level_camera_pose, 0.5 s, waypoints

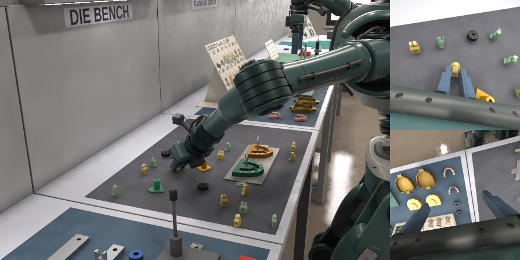R 370 215 1525, 0 100 0, -36 0 -93, 110. L -53 478 1076, -42 71 57, 80 0 59, 17. Base. Camera 1355, 0 33 95, 100 1 0
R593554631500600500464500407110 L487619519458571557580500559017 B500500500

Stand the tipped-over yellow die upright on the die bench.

L487609513468593520552500585000
